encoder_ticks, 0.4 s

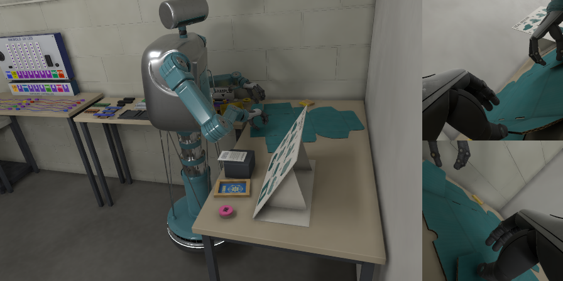R joints 43 29 -92 111 156 50 -104, 387 35 36, 35 27 -90, 71 55 44, 31, tips 13 23 124, 21 69 126, 4 70 125. L joints -20 25 20 110 100 -52 -77, 375 286 78, 46 -40 -79, -59 53 -61, 33, tips 11 -21 125, 21 -69 125, 4 -70 125. Torso joints 346. Base. Camera 462 -1526 811, -19 86 -47, 98 16 -12
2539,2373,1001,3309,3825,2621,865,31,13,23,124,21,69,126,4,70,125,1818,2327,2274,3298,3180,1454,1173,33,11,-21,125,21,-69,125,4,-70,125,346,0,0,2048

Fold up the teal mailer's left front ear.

2529,2369,1000,3293,3808,2609,876,44,18,10,126,22,69,126,4,69,125,1794,2221,2195,3400,3095,1549,1195,25,21,-29,124,21,-69,125,4,-70,125,345,0,0,2048
